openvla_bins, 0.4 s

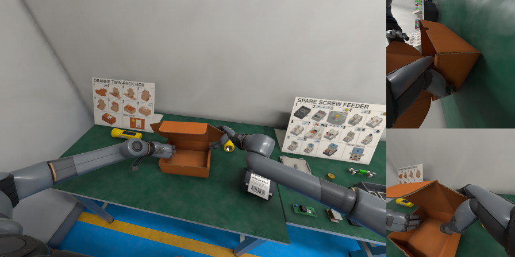R 83 53 655, -76 41 50, 5 -74 67, 60, tips 17 9 124, 27 86 125, 6 85 125, -16 85 121. L -133 125 754, 3 9 100, -99 -13 4, 4, tips 17 -36 123, 24 -56 123, 6 -56 124, -13 -55 120. Base. Head 9 43. Camera 1443, 0 -73 -68

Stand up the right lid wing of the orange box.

98 113 139 106 157 178 156 128 128 128 128 128 128 128 128 128 128 128 128 128 128 128 128 128 128 0 128 128 128 128 128 128 128 128 128 128 128 128 128 128 128 128 128
